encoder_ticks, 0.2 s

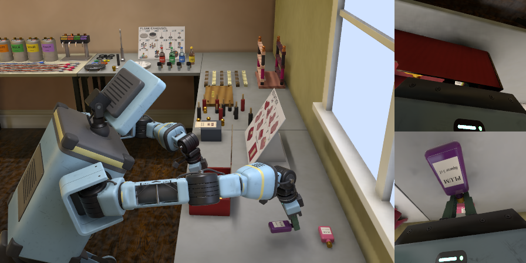R joints 135 31 -122 48 107 -63 31, 736 -382 63, 28 -8 -96, 28 96 0, 18. L joints 110 27 -81 99 -113 82 -135, 565 70 18, 26 -13 -96, 44 90 0, 18. Torso joints 315. Base. Camera -31 -1423 1010, 33 85 -42, 93 -37 -2
3581,2397,656,2595,3261,1328,2398,18,3296,2355,1121,3177,758,2982,514,18,315,0,0,2048

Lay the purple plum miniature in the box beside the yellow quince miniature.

3618,2477,661,2758,3236,1373,2446,0,3292,2354,1119,3175,752,2980,520,33,315,0,0,2048
